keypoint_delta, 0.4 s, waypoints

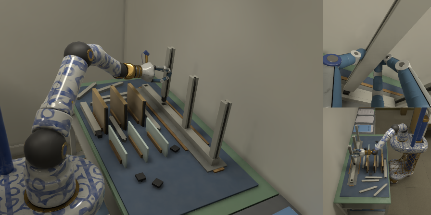R 85 585 1299, 90 15 41, 41 0 -91, 15, tips 0 -32 146, 4 5 146, -6 5 147. Base. Camera 818, 5 51 86, 100 -9 0

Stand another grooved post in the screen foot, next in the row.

R499510498495496515507494489t500533485i468478464m535478463 B500500500
